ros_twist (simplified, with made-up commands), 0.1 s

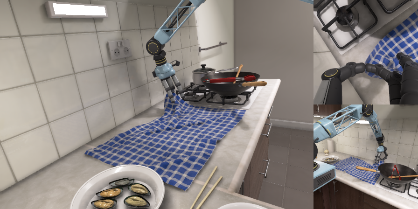R 856 -218 98, -5 -28 -96, -76 63 -14, 0, tips 0 -12 158, 30 94 176, 0 7 160, -30 95 176. Camera 310 746 390, 53 -79 -31, -84 -52 -12

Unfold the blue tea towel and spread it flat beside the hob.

twist: {linear: {x: 0.077, y: -0.102, z: -0.037}, angular: {x: 0.14, y: -0.13, z: 0.01}}
gripper: {position: 0.000}
thumb: {thumb_x: 0.000, thumb_y: 0.000, thumb_z: 0.000}
index: {index_x: 0.000, index_y: 0.000, index_z: 0.000}
middle: {middle_x: 0.000, middle_y: 0.000, middle_z: 0.000}
ring: {ring_x: 0.000, ring_y: 0.000, ring_z: 0.000}
